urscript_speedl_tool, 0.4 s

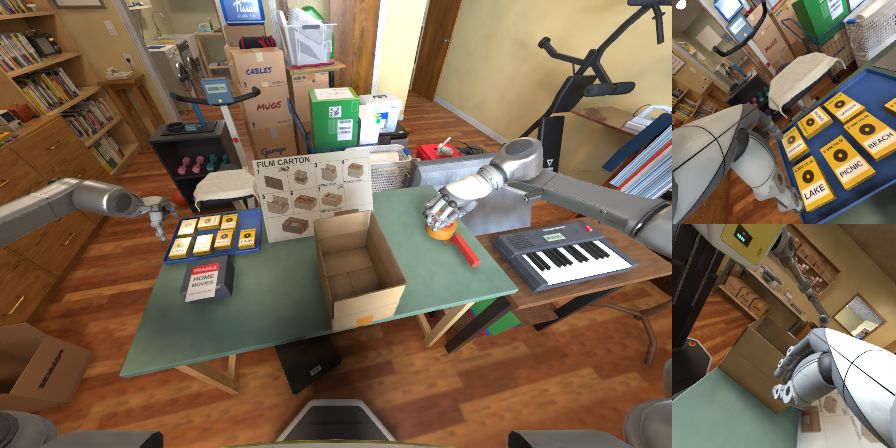R 274 433 419, -30 95 -3, -91 -30 -30, 10, tips 16 37 134, 25 63 135, 6 64 135, -11 64 131. L -556 547 523, -4 100 0, 18 0 -98, 62, tips 10 4 134, 17 -101 136, 6 -47 80, -11 -43 71. Base. Head 0 46. Camera 1467, 0 72 70, 100 0 0

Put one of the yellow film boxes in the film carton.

speedl(in_tool([-0.001, -0.001, 0.001, 0.00, 0.00, 0.00]), a=5) # right
rq_move(230) # right
set_thumb([0.000, 0.000, 0.000]) # right
set_index([0.000, 0.000, 0.000]) # right
set_middle([0.000, 0.000, 0.000]) # right
set_ring([0.000, 0.000, 0.000]) # right
speedl(in_tool([-0.012, 0.019, 0.009, 0.00, 0.02, 0.00]), a=5) # left
rq_move(157) # left
set_thumb([0.003, -0.035, 0.002]) # left
set_index([0.001, 0.025, 0.001]) # left
set_middle([0.000, 0.000, -0.010]) # left
set_ring([-0.001, 0.000, -0.006]) # left
set_base([0.000, 0.000, 0.000])
set_head([0.00, 0.00])
